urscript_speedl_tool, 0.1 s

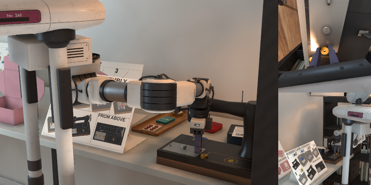R 207 582 1417, 0 100 0, 26 0 97, 23. Base. Camera 1505, 0 26 97, 100 0 0

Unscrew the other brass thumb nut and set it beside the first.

speedl(in_tool([0.000, 0.000, 0.000, 0.00, 0.00, 0.00]), a=5)
rq_move(166)
set_base([0.000, 0.000, 0.00])
